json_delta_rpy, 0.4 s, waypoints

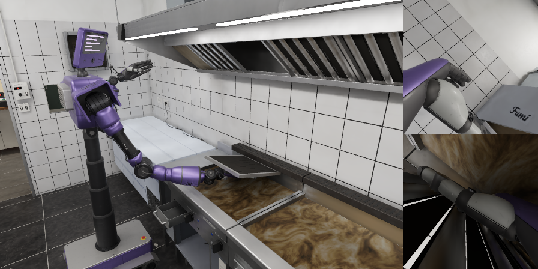R 976 -661 1065, 76 0 65, 65 -1 -76, 108, tips 204 79 99, 36 214 197, 7 213 197, -22 209 195, -54 204 162. L 658 431 1708, 62 -77 15, -70 -63 -34, 168, tips 26 18 216, 37 -182 218, 7 -183 219, -22 -184 213, -49 -181 180. Camera -252 -1957 1845, 51 80 -32, 84 -55 -3

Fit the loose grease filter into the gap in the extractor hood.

{"right": {"position": {"x": 3.9, "y": -3.3, "z": 19.9}, "rotation": {"roll": -0.2, "pitch": -4.3, "yaw": 0.5}, "grip": 0.73, "thumb": {"thumb_x": -9.4, "thumb_y": -31.8, "thumb_z": 23.0}, "index": {"index_x": 0.1, "index_y": -3.4, "index_z": 1.5}, "middle": {"middle_x": 0.1, "middle_y": -2.7, "middle_z": 2.1}, "ring": {"ring_x": 0.1, "ring_y": -0.7, "ring_z": 0.6}, "little": {"little_x": 0.5, "little_y": 0.0, "little_z": 0.0}}, "left": {"position": {"x": -1.1, "y": 1.5, "z": 0.0}, "rotation": {"roll": -0.1, "pitch": 0.0, "yaw": 0.0}, "index": {"index_x": 0.1, "index_y": 0.0, "index_z": 0.0}}}
